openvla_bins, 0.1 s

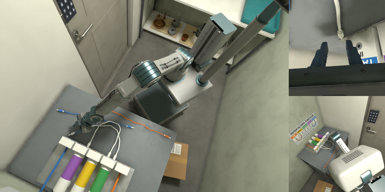R -408 197 908, -72 47 51, 36 88 -30, 36. Base. Camera 1004, 10 -36 -93

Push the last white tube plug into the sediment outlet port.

123 134 133 128 126 125 84 128 128 128
